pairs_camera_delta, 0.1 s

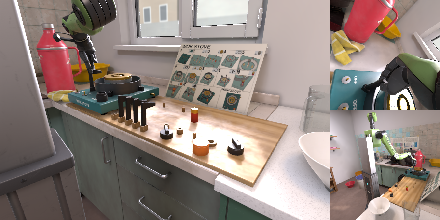R -344 -184 900, 19 90 39, -24 -34 91, 3, tips 15 38 124, 24 55 125, 6 57 125, -10 43 56. Base. Camera 1097, -2 -94 -35

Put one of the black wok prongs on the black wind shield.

position x=+0 y=+4 z=+1 rotation rx=-0.1 ry=-0.1 rz=+0.1 grip=-3 thumb thumb_x=+1 thumb_y=+13 thumb_z=-4 index index_x=-2 index_y=-7 index_z=-2 middle middle_x=+0 middle_y=-6 middle_z=-3 ring ring_x=+0 ring_y=-1 ring_z=+1 | base forward=+0 left=+0 turn_left=+0.0
